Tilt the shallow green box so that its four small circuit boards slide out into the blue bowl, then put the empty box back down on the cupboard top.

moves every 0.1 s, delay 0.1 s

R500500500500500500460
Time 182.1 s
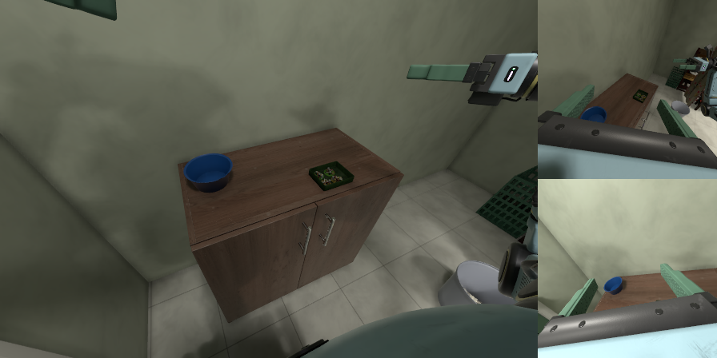C541 R568523351428513569570515570110e610584282 L454498315557531576576514437110e382542257

R500508504498501498460
R501519510496502496460
R503533517493503493460
R504545522490504491460
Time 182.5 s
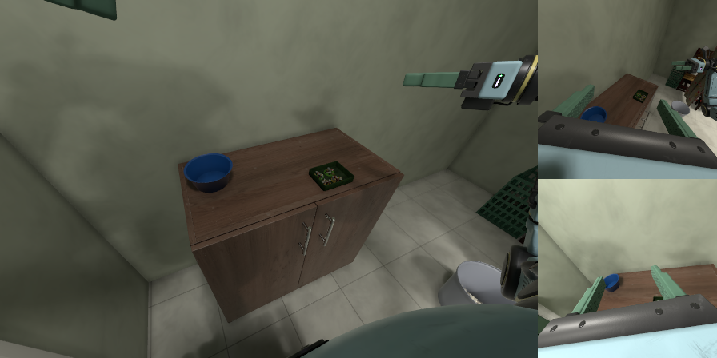C541 R568531355431521569572515567066e611584280 L454498315557531576576514437110e382542257

R504552525489504490461
R505553526488504490500
R506552526489504489500
R506552525489505489500
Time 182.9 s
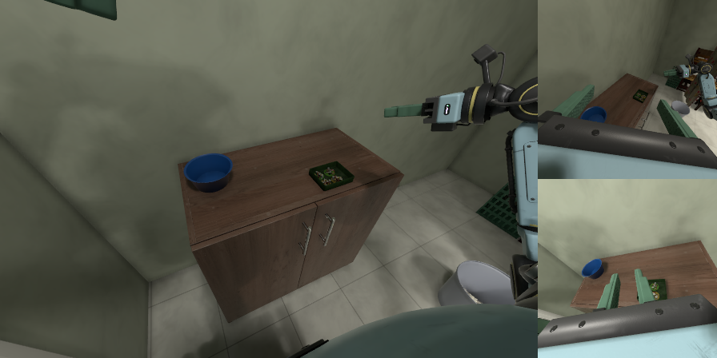C541 R570553367440542568578515560027e612584278 L454498315557531576576514437110e382542257

R506552525489505489500
R506552525489505489500
R505552525488505489500
R505551525488505489500
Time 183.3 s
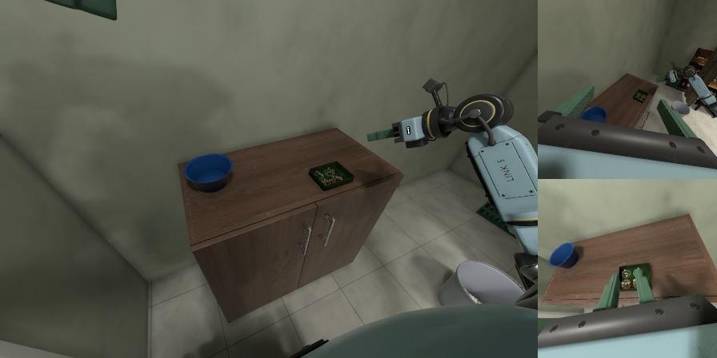C541 R573576378453562563584511552027e614579280 L454498315557531576576514437110e382542257

R504551525488505489500
R504550524488505488500e493490525
R503546521488505488500
R501541518488505488500
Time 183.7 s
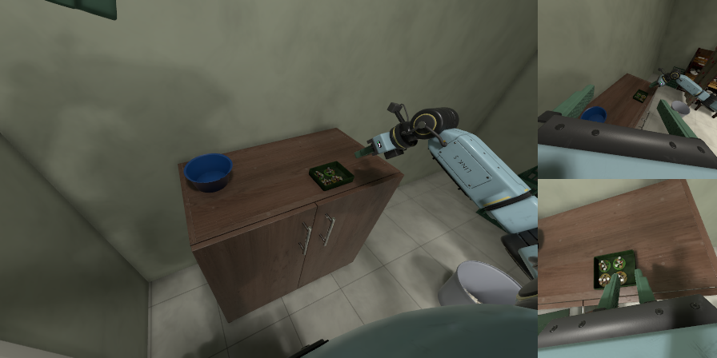C541 R574598388469580552589505545027e612575290 L454498315557531576576514437110e382542257

R500530514490504490500
R499520509493503493500
R499510505496502496500
R499504501
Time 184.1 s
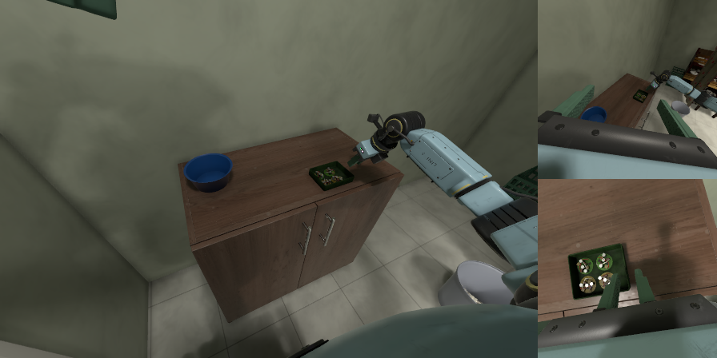C541 R574608392481588543592500540027e606574298 L454498315557531576576514437110e382542257

R499500500
hold
hold
R498505503
R494513506500501500500
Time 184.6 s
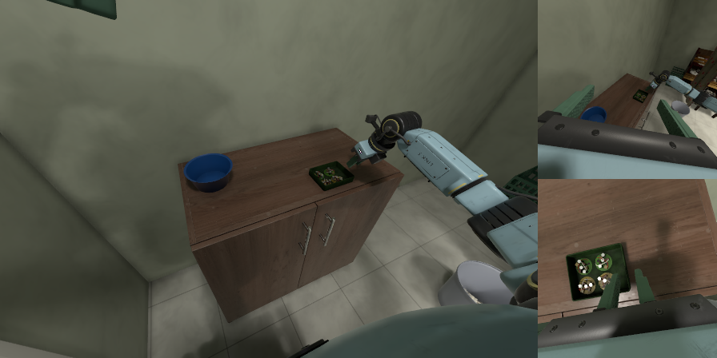C541 R574608392481588543592500540027e606575299 L454498315557531576576514437110e382542257

R492520509
R493522510
R495519509
R497514506
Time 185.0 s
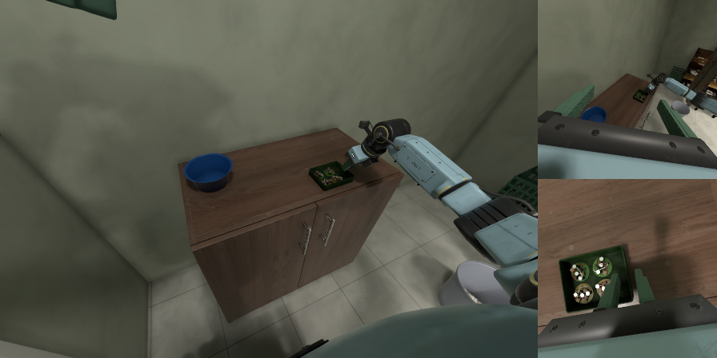C541 R571617396482588543592500539027e600578301 L454498315557531576576514437110e382542257

R498507504
R499503502
hold
hold
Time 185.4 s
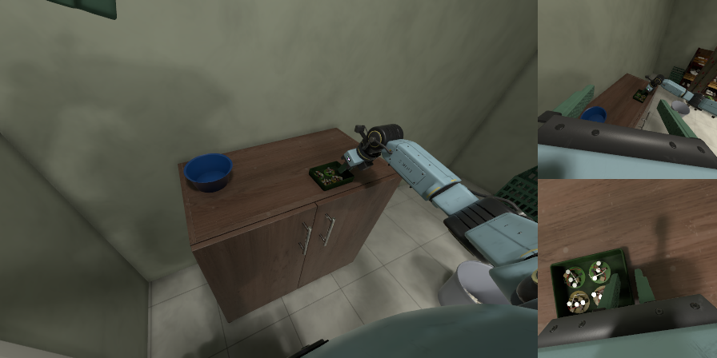C541 R571619398482588543592500539027e599579302 L454498315557531576576514437110e382542257

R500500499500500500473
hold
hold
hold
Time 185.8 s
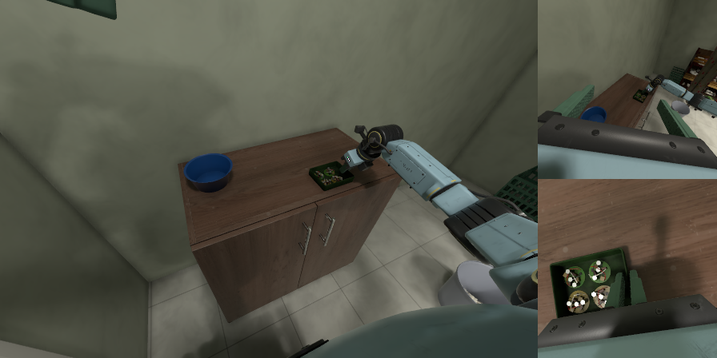C541 R571619397482588543592500539002e599579302 L454498315557531576576514437110e382542257

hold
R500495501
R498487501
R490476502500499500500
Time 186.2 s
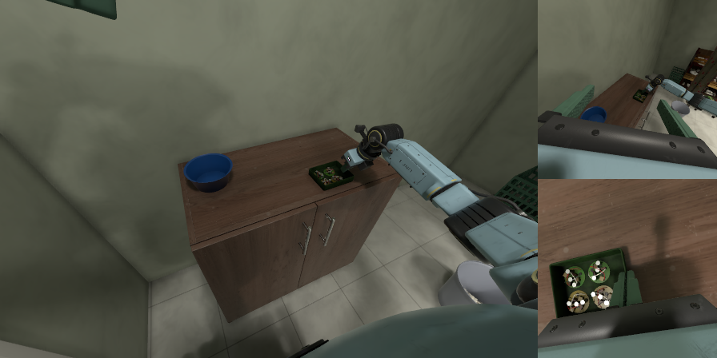C541 R570617398482588543592500539002e599578302 L454498315557531576576514437110e382542256

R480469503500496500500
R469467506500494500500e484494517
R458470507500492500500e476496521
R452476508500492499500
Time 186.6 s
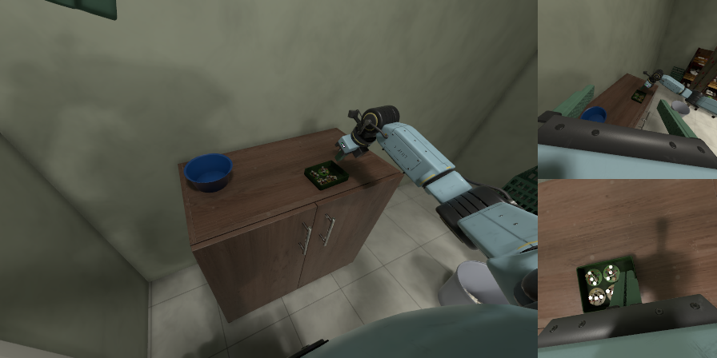C541 R558604400478588542588500547000e593575309 L454498315557531576576514437110e382542257

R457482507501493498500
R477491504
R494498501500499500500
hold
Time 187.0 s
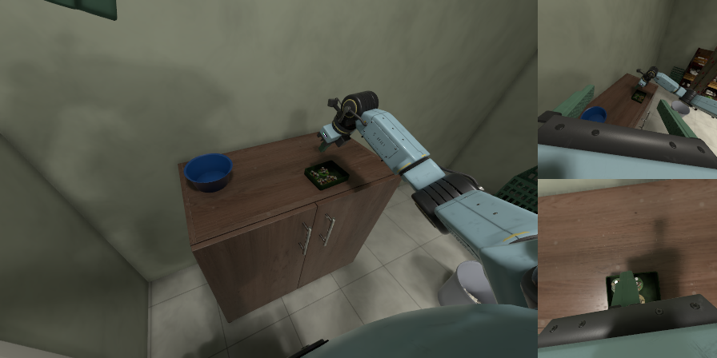C541 R547599402478588541585498552000e587574314 L454498315557531576576514437110e382542257

hold
R501501500500500500527
R508503500500501500500
R518507501500503501500
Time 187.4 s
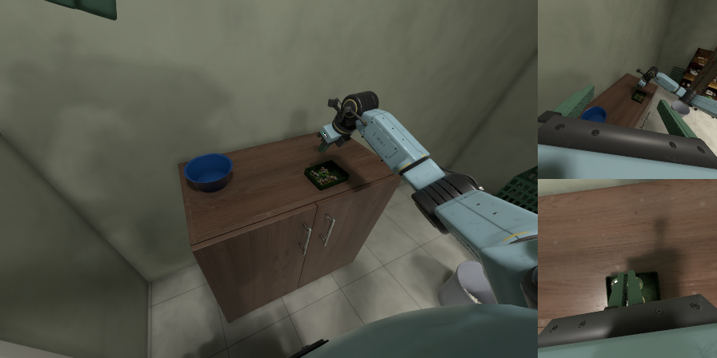C541 R548600402478588541586498552019e588574314 L454498315557531576576514437110e382542257

R532513501500505501500
R541518499499506501500
R538525495499505501500
R527529492500503501500
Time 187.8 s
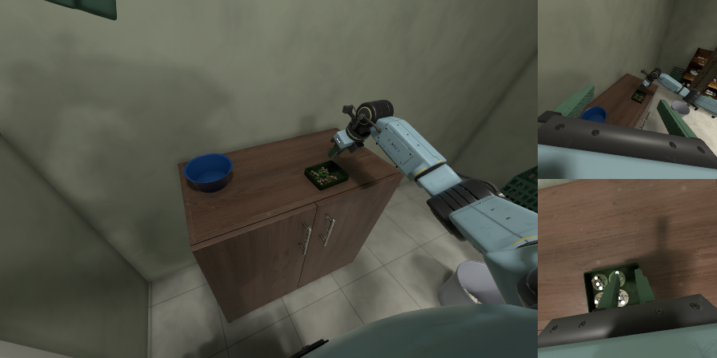C541 R563607401479588542589500545027e595575308 L454498315557531576576514437110e382542257

R514530493
R505527496500501500500
R501521499
R500514500
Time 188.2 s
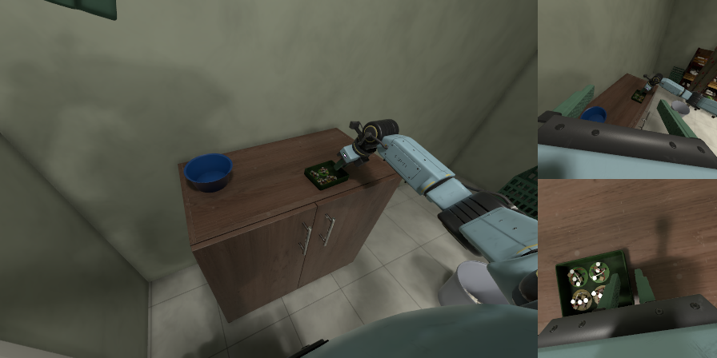C541 R567619399480588542590500543027e597578304 L454498315557531576576514437110e382542257

R499506500
hold
R500500500
hold
R500500500500500500473
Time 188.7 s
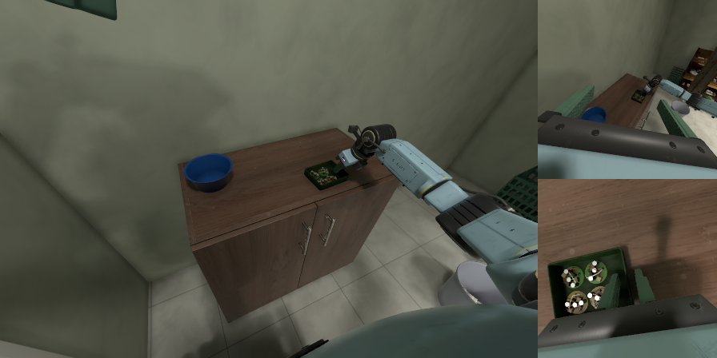C541 R566620399480588542590500543027e597579304 L454498315557531576576514437110e382542257

R500500500
hold
hold
R500499500
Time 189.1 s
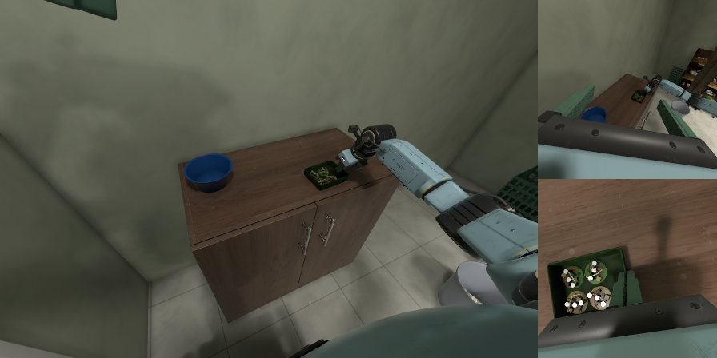C541 R566620399480588542590500543002e597579304 L454498315557531576576514437110e382542257

R499493500e498501501
R496484500
R488475502500498500500
R480468503500497500500
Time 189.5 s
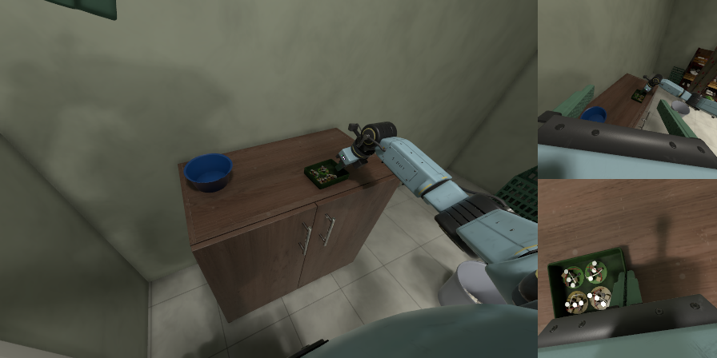C541 R565616399480588542590500544002e596578305 L454498315557531576576514437110e382542257

R468468504500496500500
R459471505500494500500
R454475506501494499500
R452479506501495498500
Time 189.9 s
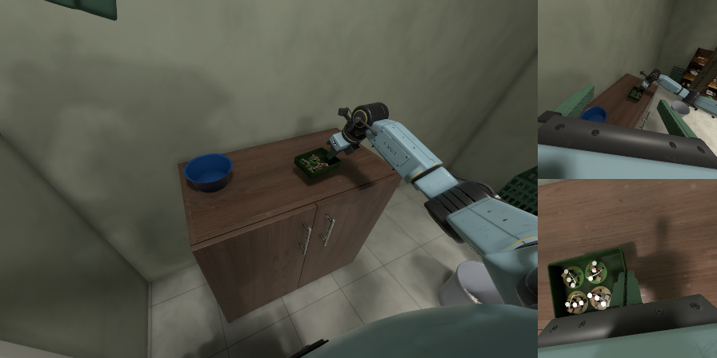C541 R551603401477588541586499550002e588574313 L454498315557531576576514437110e382542257

R450482505502495497500
R450483505503495497500
R450486505503495496500e463495516
R449487505503495496500e460494515
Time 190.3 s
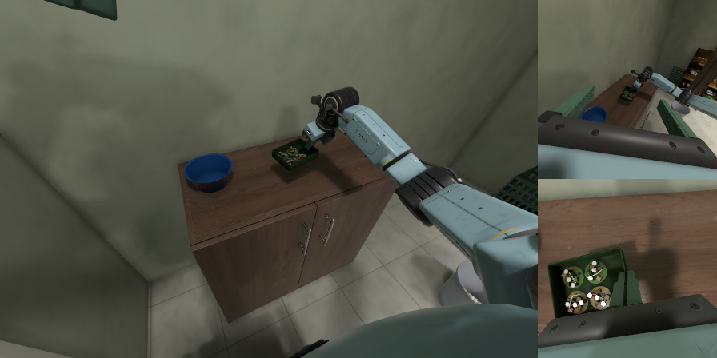C541 R529596404479588542582493556002e574572320 L454498315557531576576514437110e382542257

R448489505503495496500
R449491504503495496500
R451493504502496497500
R454494504502496498500
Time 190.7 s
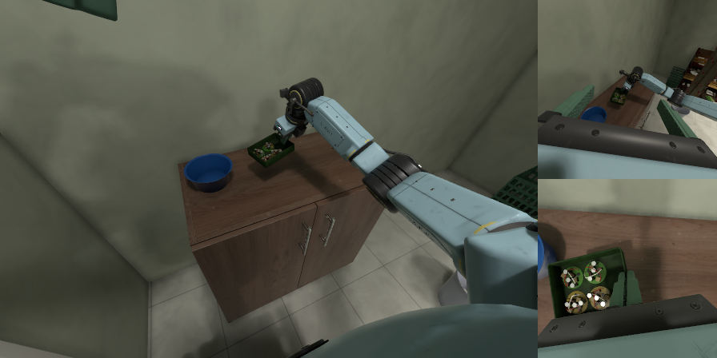C541 R507592406482588544577485562002e557568325 L454498315557531576576514437110e382542257

R464496503
R475498501501498500500
R488499501500499500500
hold
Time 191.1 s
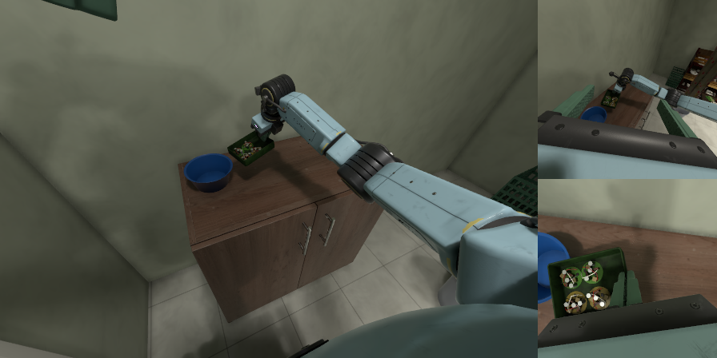C541 R493591407482587545575483564002e548564327 L454498315557531576576514437110e382542256

R500500500
hold
R499499500500500500500
R495495500503499496500e499493503
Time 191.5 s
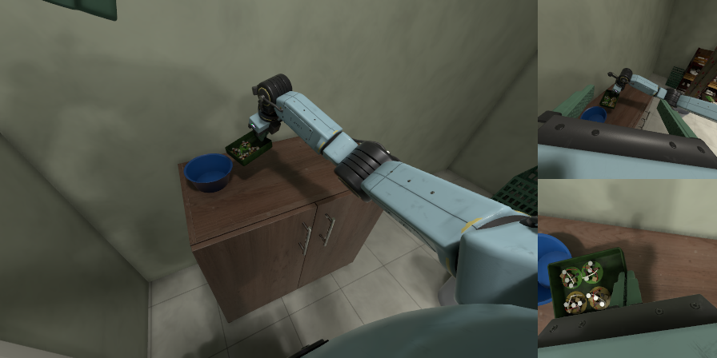C541 R493591407482588545575482564002e547564327 L454498315557531576576514437110e382542256

R490490501506498492500e497486505
R485485502509497489500e492481506
R479483501510496487500e486477505
R476483500511496486500e481476504
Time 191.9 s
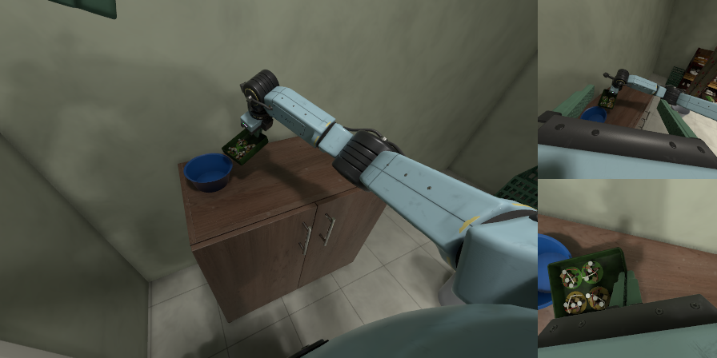C541 R487585408494583555567463564002e544556329 L454498315557531576576514437110e382542257

R475484499512496486500e480475503
R473485497512496486500e477478500
R472486496512496487500e475479498
R472489495513496487500e474482496
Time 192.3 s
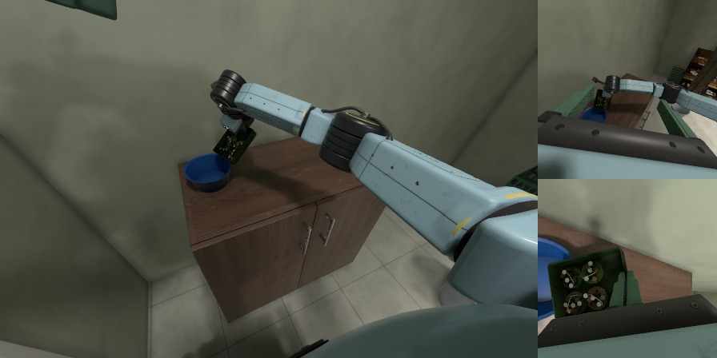C541 R475579407507572569553439559002e534546329 L454498315557531576576514437110e382542257

R472491494513496486500e471483493
R472493492513496486500e469485491
R473495491513496487500e471487489
R475498490513496488500e473491488
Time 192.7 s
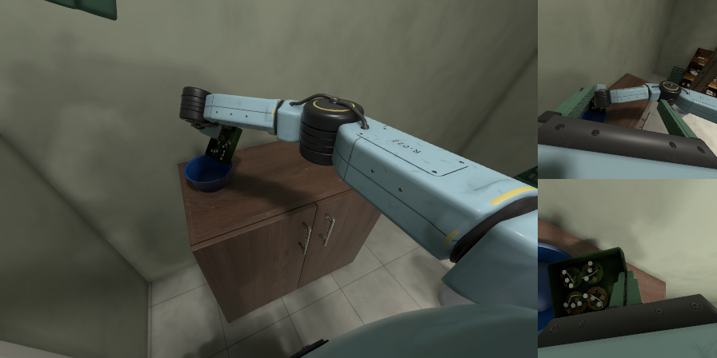C541 R463577404516555582535419547002e521540325 L454498315557531576576514437110e382542256

R477500489513495488500e474495488
R479502488513495488500e475499488
R482502489513496488500e478499486
R485504488512496489500e482503488
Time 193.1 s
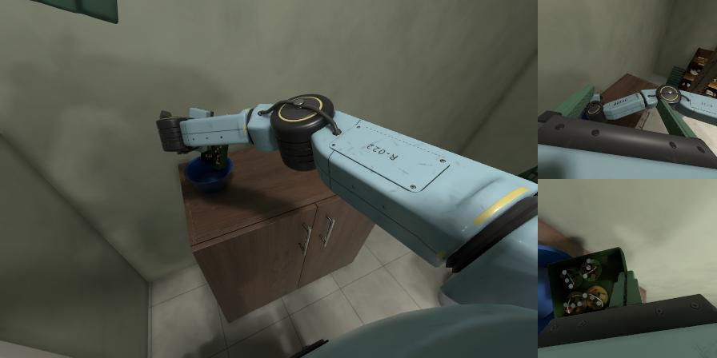C541 R454578400518534592516407532002e510539320 L454498315557531576576514437110e382542256

R488502489512496491500e485502490
R490503489511496492500
R491502490510496492500
R491500490510496492500
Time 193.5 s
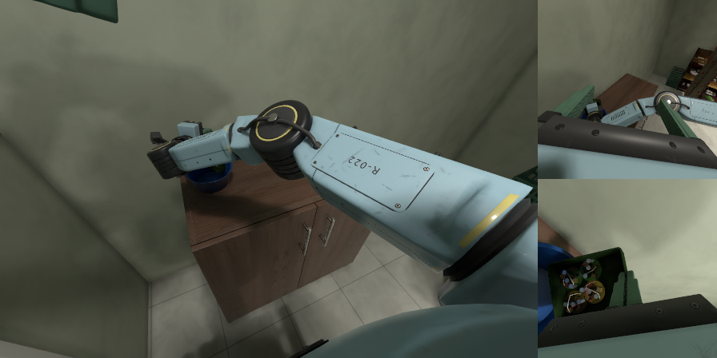C541 R450579395516516597502401516002e505542316 L454498315557531576576514437110e382542256

R491498489510497492500
R491498488510497493500
R492498488511497493500
R491499488511496493500
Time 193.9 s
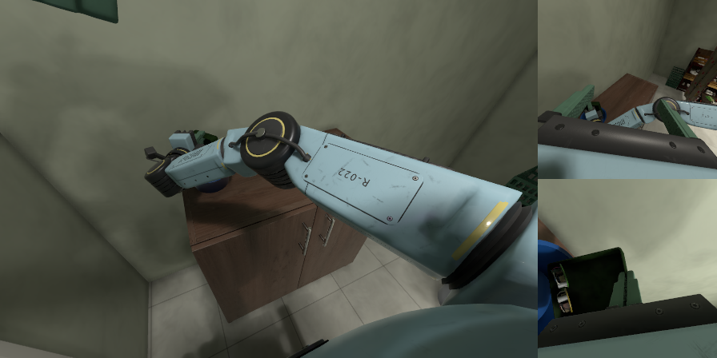C541 R446578390512499599491400500002e502545313 L454498315557531576576514437110e382542256

R492499489510497493500
R492498488511497493500
R493497488511496493500
R494495488512496493500
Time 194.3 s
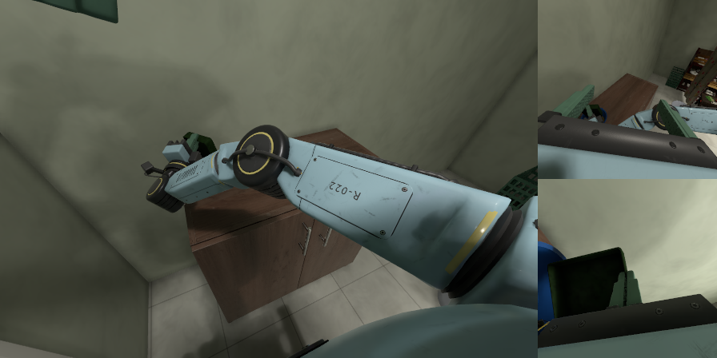C541 R443577385505482598480403484002e500548311 L454498315557531576576514437110e382542256

R495491490512497493500
R495490491510497494500
R497491493508497496500
R499495496505499498500
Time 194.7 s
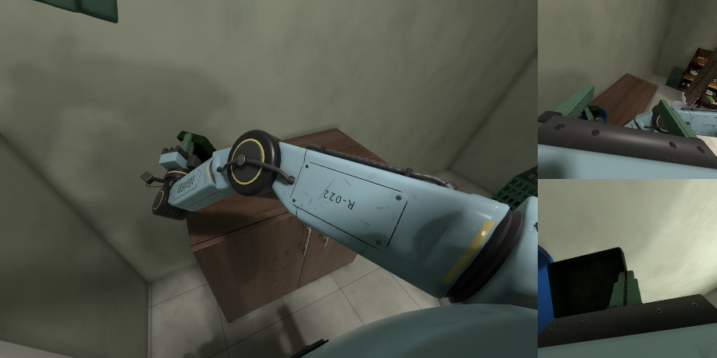C541 R441574381498468595473409468002e498547309 L454498315557531576576514437110e382542256

R500498499502500499500
hold
hold
R502497505496500502500
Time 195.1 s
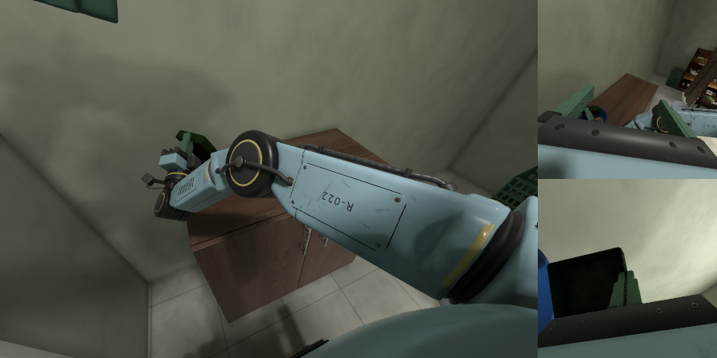C541 R441573381498466594473410467002e497547309 L454498315557531576576514437110e382542256

R506494511491501505500
R511491516487502507500
R514491518484502508500
R518492519483502509500
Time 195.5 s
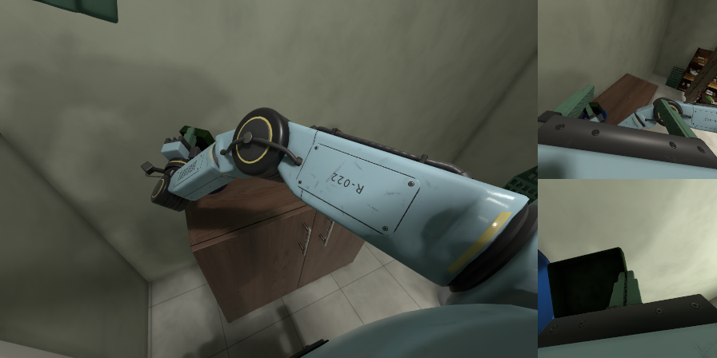C541 R445570387503483599481403484002e502538314 L454498315557531576576514437110e382542256

R521495519484503510500
R526497519484504510500
R529497518484504509500
R533498518485504510500
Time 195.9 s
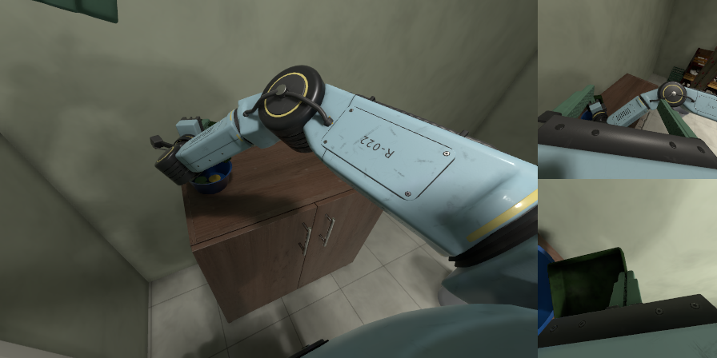C541 R455568395508508599496400509002e513528321 L454498315557531576576514437110e382542256

R536500516485504510500
R539503515484504510500
R542504515485505511500
R545507513485506511500
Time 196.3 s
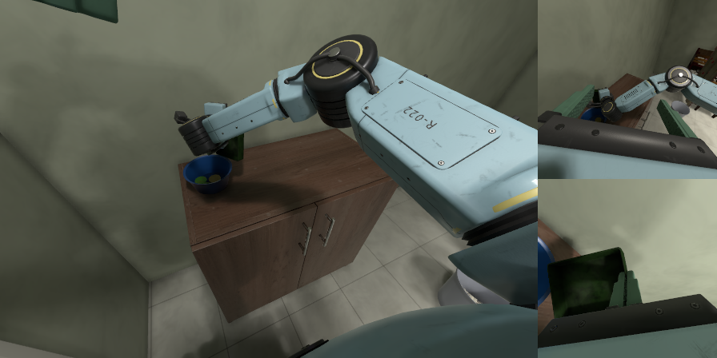C541 R472569401511532594513406530002e530522328 L454498315557531576576514437110e382542256

R547509512485506511500e544492508
R549510510486506511500e546492505
R551511509486506511500
R552512507486506511500
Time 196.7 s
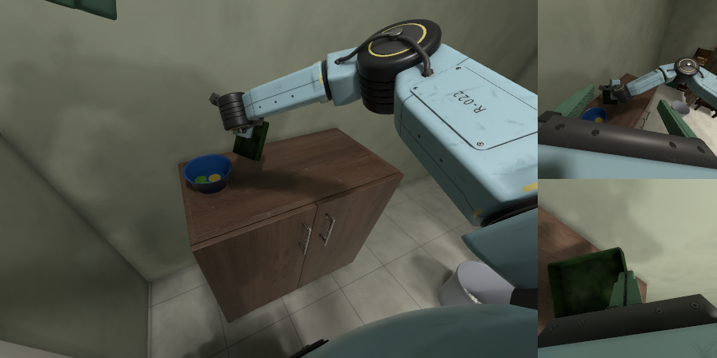C541 R493573405512553584531418548002e550518331 L454498315557531576576514437110e382542257

R552513506487507512500
R553515504488507512500
R553517503488507512500
R553518501488508513500
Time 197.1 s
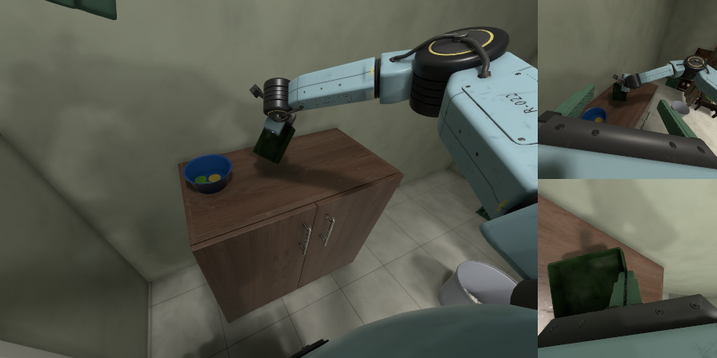C541 R515579407508569572550435557002e571521329 L454498315557531576576514437110e382542257

R552520499488508513500e541507489
R550522498489508513500
R549524497490508513500
R547528495490508513500
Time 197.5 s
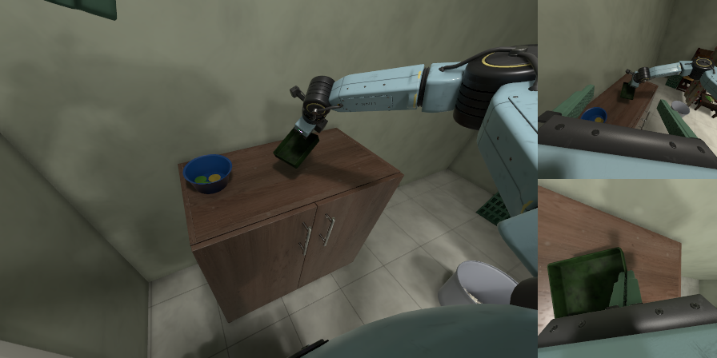C541 R537588406501581559568457559002e588526324 L454498315557531576576514437110e382542257

R545530493491509513500
R543532492491509514500
R539533492492509514500
R533532491493508513500
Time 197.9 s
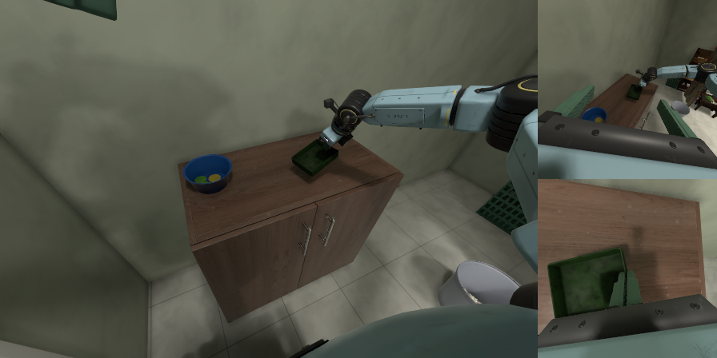C541 R556602403490587548582480553002e600533317 L454498315557531576576514437110e382542257

R527529491494508512500
R521526492495507511500
R515523493496506509500
R509521495497504505500
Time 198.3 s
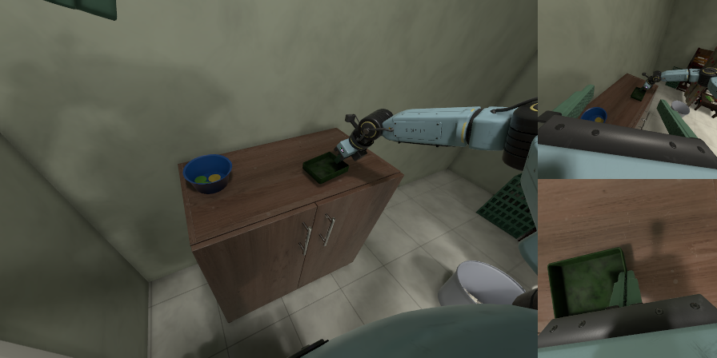C541 R565614400481588543589497545002e605538313 L454498315557531576576514437110e382542257

R504519498499501502500
R501515499500500501500
R500510499e497501503
R500505500
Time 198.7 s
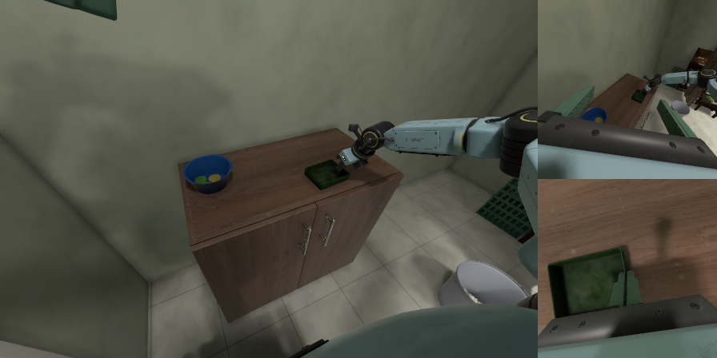C541 R566620399480588542590500543002e604540314 L454498315557531576576514437110e382542257

hold
hold
hold
R500500500500500500540
R500499499500500500540
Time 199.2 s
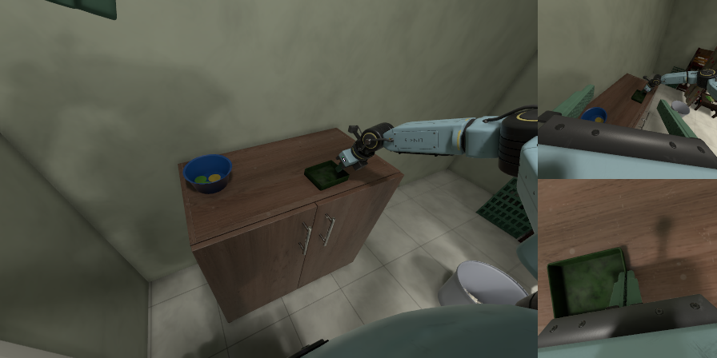C541 R566620399479588542590500543002e604540314 L454498315557531576576514437110e382542257

R501499499500500500540
R501498499500500500540
R501498500500500500540
R501497499500500500540
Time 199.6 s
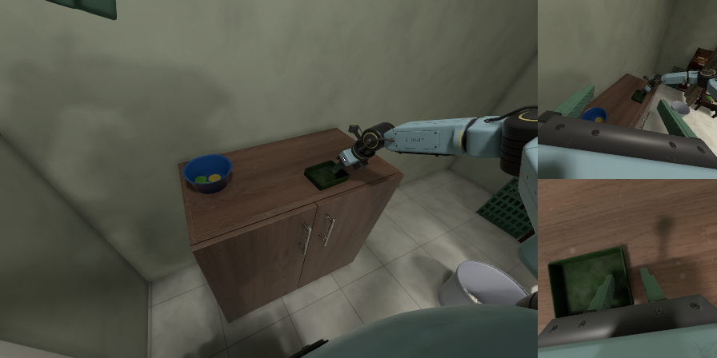C541 R567620399479588542590500544059e604539314 L454498315557531576576514437110e382542257

R502491496500500500540
R504483492500500500529
R506472487
R509464483
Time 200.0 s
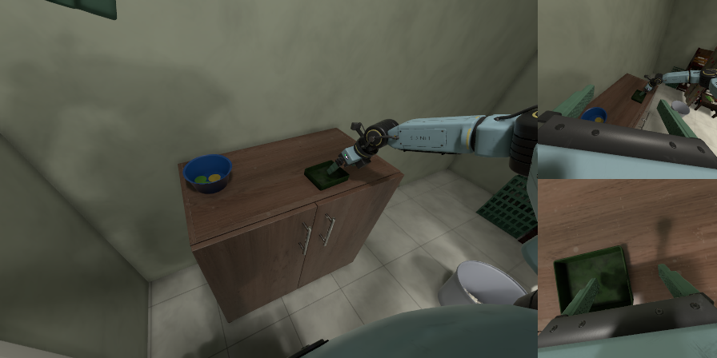C541 R568615396479588542590500544110e609537310 L454498315557531576576514437110e382542257

R509462482
R508466484
R506475488500500499500
R504483492
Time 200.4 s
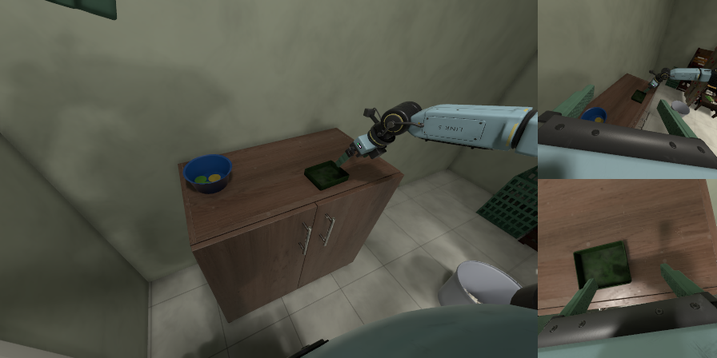C541 R571599389479588542590500544110e617534301 L454498315557531576576514437110e382542257

R502492496
hold
hold
hold
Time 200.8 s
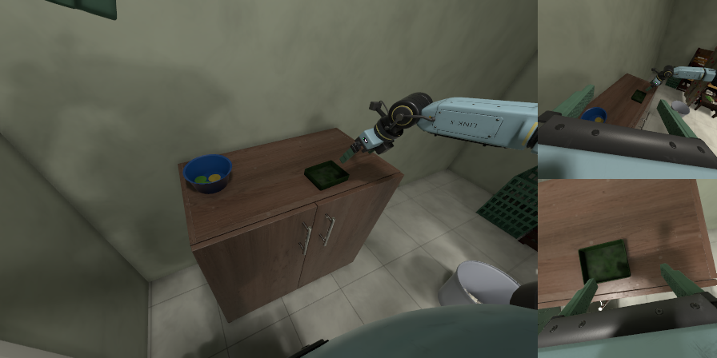C541 R572596388480588542590500544110e618534300 L454498315557531576576514437110e382542257

hold
hold
hold
hold
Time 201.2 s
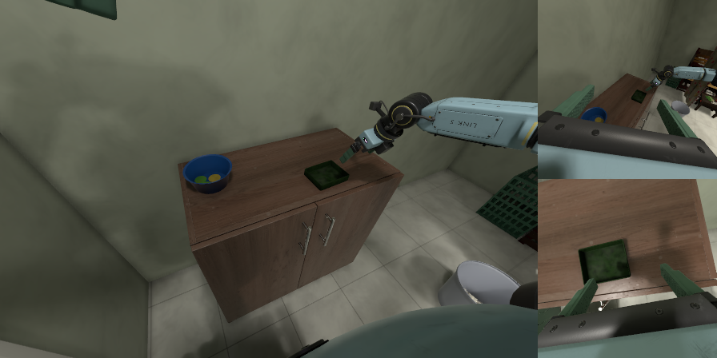C541 R572596388480588542590500544110e618534300 L454498315557531576576514437110e382542257

hold
hold
